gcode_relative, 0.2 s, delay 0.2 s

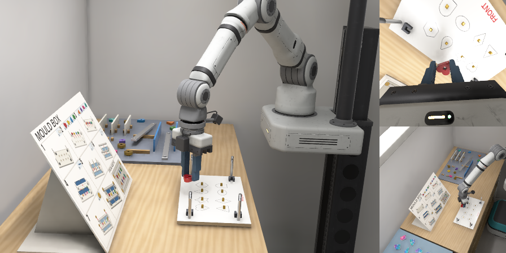R 434 508 69, 0 -1 -100, -71 71 -1, 29. Base. Camera 431 1720 537, 1 -96 -27, -100 -2 4

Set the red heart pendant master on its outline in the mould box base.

G91 G1 X-13.5 Y26.4 Z-11.8 A-0.2 B-0.1 C-1.4 S0.3
